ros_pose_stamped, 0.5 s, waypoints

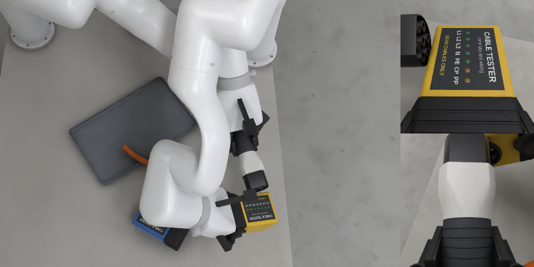R 407 305 122, 63 23 -74, 35 -94 0, 44. L 583 290 128, -17 52 -83, 94 33 1, 75. Camera 816 247 1134, -39 -4 -92, -9 100 0
right_pose: {position: {x: 0.4069, y: 0.3048, z: 0.1223}, orientation: {x: -0.918, y: -0.167, z: -0.355, w: 0.063}}
right_gripper: {position: 0.0440}
left_pose: {position: {x: 0.5831, y: 0.2902, z: 0.1280}, orientation: {x: -0.552, y: -0.783, z: -0.172, w: 0.231}}
left_gripper: {position: 0.0746}

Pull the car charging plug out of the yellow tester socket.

right_pose: {position: {x: 0.4044, y: 0.3051, z: 0.1230}, orientation: {x: -0.917, y: -0.168, z: -0.356, w: 0.063}}
right_gripper: {position: 0.0343}
left_pose: {position: {x: 0.5768, y: 0.3009, z: 0.1294}, orientation: {x: -0.567, y: -0.771, z: -0.176, w: 0.230}}
left_gripper: {position: 0.0650}
